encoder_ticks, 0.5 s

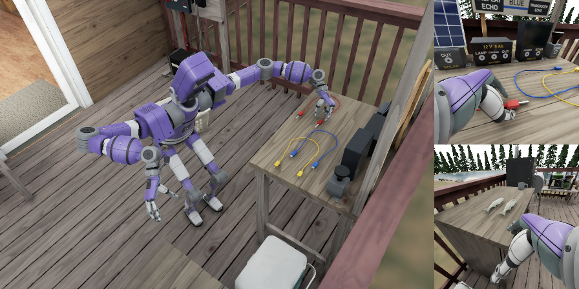R joints 50 111 -5 134 -117 72 -48, 481 -381 154, 54 20 -82, 34 -94 0, 96, tips 15 -12 123, 21 106 124, 4 106 125, -13 107 122. L joints 106 89 -77 57 139 -62 -22, 481 578 30, 11 -56 -82, -98 -20 0, 20, tips 15 -22 124, 15 -71 126, 6 -44 75, -10 -40 66. Torso joints 296. Base. Camera 1241 -599 1256, -58 38 -72, 62 78 -10
2612,3314,1991,3571,717,2864,1504,96,15,-12,123,21,106,124,4,106,125,-13,107,122,3252,3055,1170,2699,3625,1342,1801,20,15,-22,124,15,-71,126,6,-44,75,-10,-40,66,296,0,0,2048

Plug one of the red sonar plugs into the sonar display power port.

2612,3315,1991,3571,717,2864,1504,96,15,-12,123,21,106,124,4,106,125,-13,107,122,3238,3060,1162,2718,3642,1366,1796,19,15,-22,124,15,-71,126,6,-43,75,-10,-40,66,296,0,0,2048
